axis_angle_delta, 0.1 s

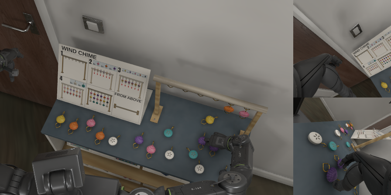R 457 -475 803, 26 -4 -96, 17 99 0, 43, tips 13 11 105, 20 68 106, 5 67 105, -9 33 56, -18 33 50. L 478 308 1237, 0 0 -100, -100 0 0, 81, tips 13 10 103, 18 -89 104, 3 -90 105, -11 -90 102, -24 -88 86. Base. Camera -169 -264 2455, 44 7 -90, 15 -99 0

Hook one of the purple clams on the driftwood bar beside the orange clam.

right position: -0.1 0.0 0.0; rotation: 0.30 0.95 0.04 0.5; gripper: 4.4; thumb: 0.0 0.0 0.0; index: 0.0 0.0 0.0; little: 0.1 0.0 -0.1
left position: 0.0 0.0 0.0
base: 0.0 0.0 0.0
